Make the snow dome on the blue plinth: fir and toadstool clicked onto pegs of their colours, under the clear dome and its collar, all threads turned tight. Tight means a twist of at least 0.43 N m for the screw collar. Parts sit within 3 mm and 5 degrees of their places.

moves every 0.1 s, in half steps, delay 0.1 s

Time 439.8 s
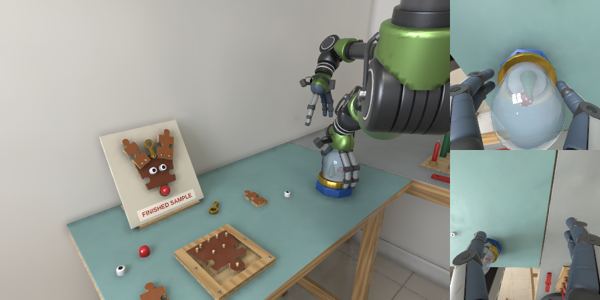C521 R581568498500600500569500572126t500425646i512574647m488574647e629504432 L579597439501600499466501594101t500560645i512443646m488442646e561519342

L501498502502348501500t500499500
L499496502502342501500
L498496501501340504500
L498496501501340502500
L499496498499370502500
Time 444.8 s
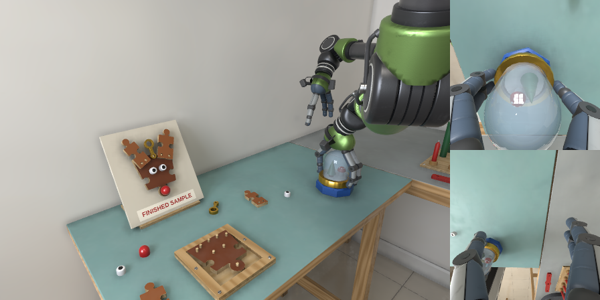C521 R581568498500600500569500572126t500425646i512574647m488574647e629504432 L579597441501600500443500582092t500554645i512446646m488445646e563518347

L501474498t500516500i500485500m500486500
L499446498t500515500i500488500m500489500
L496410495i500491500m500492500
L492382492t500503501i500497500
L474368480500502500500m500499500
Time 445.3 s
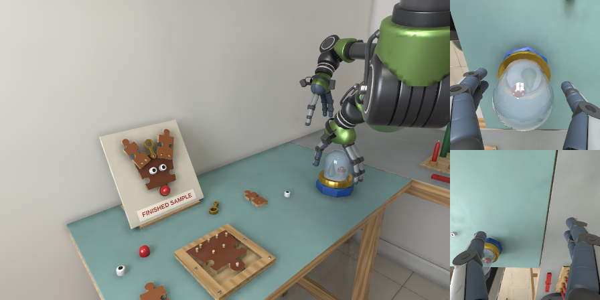C521 R581568498500600500569500572126t500425646i512574647m488574647e629504432 L579591441501600500442500581124t500571645i512431646m488430646e563518346

L451370468
L423392449
L401418437500502500500
L388450428498504501500
L389472430
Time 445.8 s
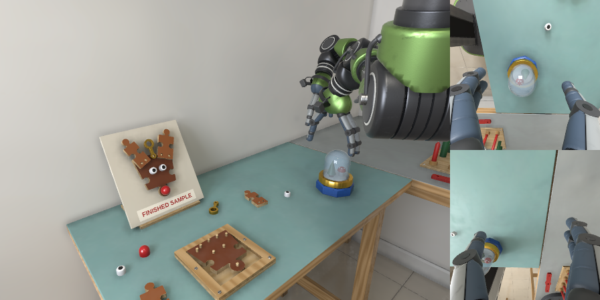C521 R582568498500600500569500572126t500425646i512574647m488574647e629504432 L570568435501600501442500582125t500572646i512429646m488430646e558520337

L406488441
L431496455501502502500
L459498472
hold
hold
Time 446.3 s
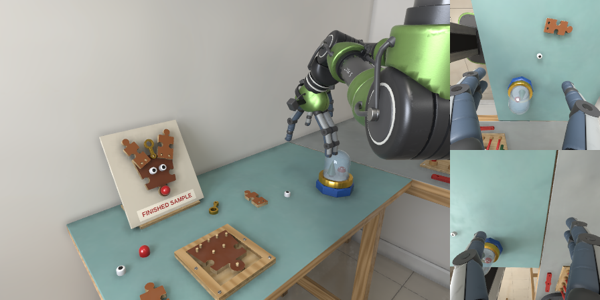C521 R581568498500600500569500572126t500425646i512574647m488574647e629504432 L552565425501600500444500583125t500572646i512429646m488430646e556520324

hold
hold
hold
hold
hold
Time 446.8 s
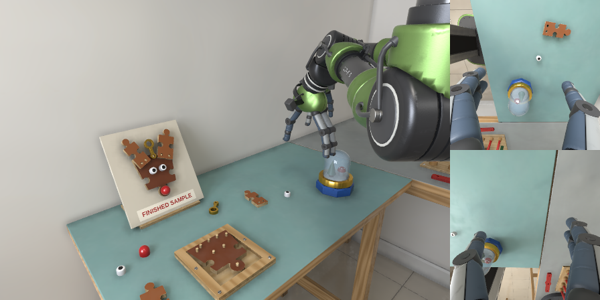C521 R581568498500600500569500572126t500425646i512574647m488574647e629504432 L551565424500600500444500583125t500572646i512429646m488430646e556520324

hold
hold
hold
hold
hold
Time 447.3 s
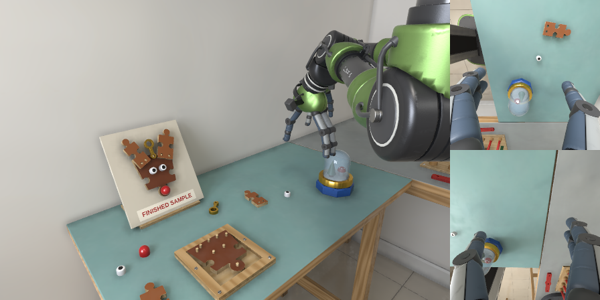C521 R581568498500600500569500572126t500425646i512574647m488574647e629504432 L551565424500600500444500583125t500572646i512429646m488430646e556520324

done
